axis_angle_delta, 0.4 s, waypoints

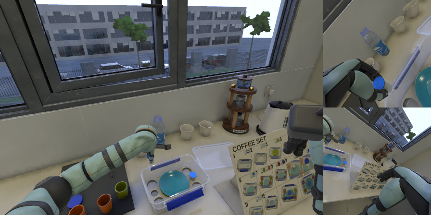R 364 -69 1212, 0 -1 -100, 100 0 0, 81, tips 13 -10 103, 18 89 104, 3 90 105. L 605 306 901, 0 -1 -100, -86 -51 0, 24, tips 12 -21 105, 18 -57 106, 3 -57 105. Base. Camera 155 48 1392, 83 36 -44, 38 -93 -4

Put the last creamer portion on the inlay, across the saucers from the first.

right position: -0.1 -1.1 0.0; rotation: 0.99 -0.13 -0.06 0.4
left position: -0.1 -0.8 0.4; rotation: 0.96 -0.25 -0.12 0.4; gripper: 0.9; thumb: 0.1 -0.8 -0.2; index: 0.0 0.6 -0.1; middle: 0.0 0.2 0.0
base: 0.2 -9.4 7.7
